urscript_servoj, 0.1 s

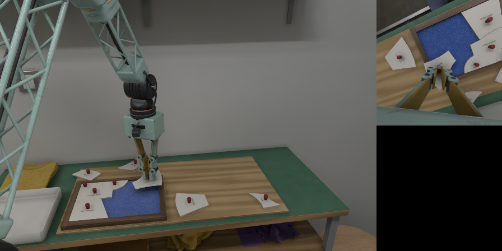R joints 32 27 121 -2 32 0, 559 -338 89, 0 -2 -100, 51 86 -2, 13. Torso joints 12. Base. Camera -423 -347 691, 91 -13 -39, -15 -99 -1
servoj([0.5583, 0.4675, 2.1080, -0.0377, 0.5531, 0.0043])
rq_move(236)
set_torso([0.012])
set_base([0.000, 0.000, 0.0000])

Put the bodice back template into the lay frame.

servoj([0.4977, 0.4470, 2.1592, 0.0075, 0.5365, 0.2011])
rq_move(255)
